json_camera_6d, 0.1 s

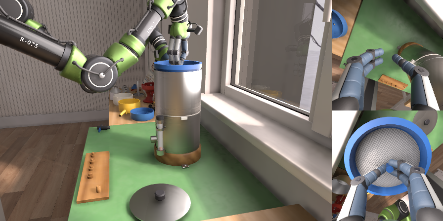R 44 -167 866, -4 97 24, -54 18 -82, 3, tips 0 -10 144, 12 10 146, -12 10 146. L -4 -138 1090, 9 95 28, 64 16 -75, 18, tips 0 18 145, 12 -17 146, -12 -17 146. Base. Camera 452, -1 -96 -29
{"right": {"position": [0.044, -0.167, 0.866], "rotation": [0.839, 0.166, -0.518, -0.542, 0.177, -0.822], "gripper": 0.003, "thumb": [0.000, -0.010, 0.144], "index": [0.012, 0.010, 0.146], "middle": [-0.012, 0.010, 0.146]}, "left": {"position": [-0.004, -0.138, 1.090], "rotation": [0.765, -0.251, 0.594, 0.638, 0.160, -0.754], "gripper": 0.018, "thumb": [0.000, 0.018, 0.145], "index": [0.012, -0.017, 0.146], "middle": [-0.012, -0.017, 0.146]}, "base": [0.000, 0.000, 0.000]}

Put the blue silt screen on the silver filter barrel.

{"right": {"position": [0.045, -0.159, 0.869], "rotation": [0.839, 0.165, -0.518, -0.542, 0.177, -0.822], "gripper": 0.000, "thumb": [0.000, 0.008, 0.136], "index": [0.012, -0.004, 0.139], "middle": [-0.012, -0.005, 0.140]}, "left": {"position": [-0.004, -0.138, 1.090], "rotation": [0.765, -0.251, 0.593, 0.638, 0.161, -0.753], "gripper": 0.019, "thumb": [0.000, 0.018, 0.145], "index": [0.012, -0.017, 0.146], "middle": [-0.012, -0.017, 0.146]}, "base": [0.000, 0.000, 0.000]}
